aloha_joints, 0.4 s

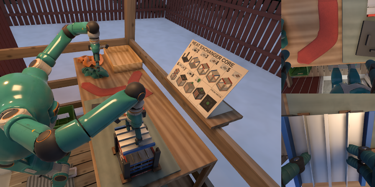R joints 132 82 -85 77 -73 105 108, 550 -374 192, 0 0 -100, -11 99 0, 61, tips 0 -39 145, 12 39 147, -12 40 146. L joints 146 78 -83 103 -57 105 -30, 439 207 244, 0 0 -100, 0 -100 0, 126, tips 0 75 145, 12 -74 147, -12 -74 147. Torso joints 379. Camera 436 -808 770, 23 75 -61, 96 -26 4
[2.540, 1.359, -1.443, 1.800, -1.002, 1.829, -0.517, 1.00, 0.000, 0.075, 0.145, 0.012, -0.074, 0.147, -0.012, -0.074, 0.147, 2.300, 1.433, -1.476, 1.336, -1.270, 1.833, 1.887, 0.49, 0.000, -0.039, 0.145, 0.012, 0.039, 0.147, -0.012, 0.040, 0.146, 0.379]

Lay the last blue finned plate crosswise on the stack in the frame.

[2.540, 1.358, -1.443, 1.800, -1.001, 1.829, -0.517, 1.00, 0.000, 0.075, 0.145, 0.012, -0.074, 0.147, -0.012, -0.074, 0.147, 2.274, 1.433, -1.481, 1.317, -1.287, 1.806, 1.856, 0.37, 0.000, -0.003, 0.133, 0.012, 0.010, 0.140, -0.012, 0.010, 0.140, 0.379]
